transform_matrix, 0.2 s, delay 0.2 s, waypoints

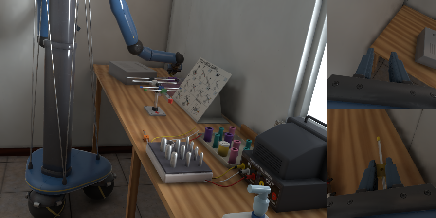R 541 -523 73, 75 28 -59, 35 -94 0, 21. L 503 210 285, 67 -47 -57, -58 -82 0, 34. Base. Camera -1916 -965 610, 93 18 -31, 22 -97 12
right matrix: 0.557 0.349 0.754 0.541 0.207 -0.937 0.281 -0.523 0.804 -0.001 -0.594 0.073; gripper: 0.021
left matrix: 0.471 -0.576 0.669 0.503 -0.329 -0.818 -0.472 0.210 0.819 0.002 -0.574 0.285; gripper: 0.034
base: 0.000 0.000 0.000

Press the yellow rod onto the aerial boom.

right matrix: 0.555 0.351 0.755 0.542 0.206 -0.937 0.284 -0.523 0.806 -0.002 -0.592 0.169; gripper: 0.000
left matrix: 0.473 -0.563 0.677 0.503 -0.325 -0.826 -0.460 0.210 0.819 -0.002 -0.574 0.285
base: 0.000 0.000 0.001
